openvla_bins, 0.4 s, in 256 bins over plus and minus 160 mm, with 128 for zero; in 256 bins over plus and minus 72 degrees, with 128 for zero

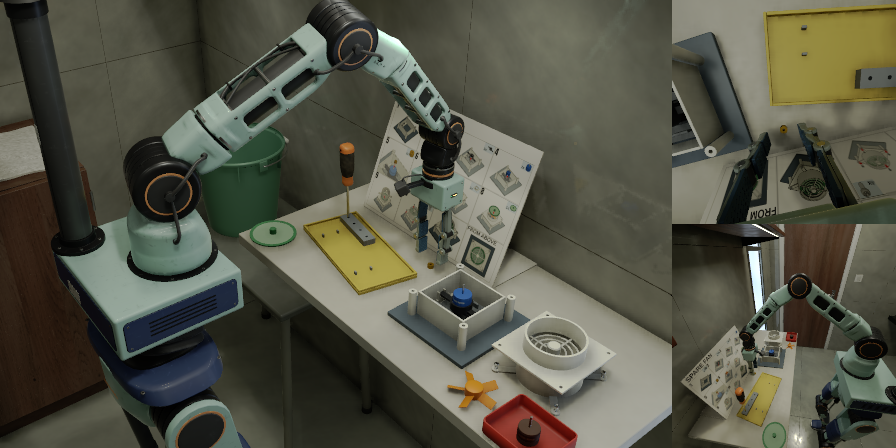R 204 52 1607, 0 84 54, -62 -42 66, 50. Base. Camera 955, 0 -84 -54

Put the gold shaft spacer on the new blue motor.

128 131 130 128 128 128 92 128 128 128
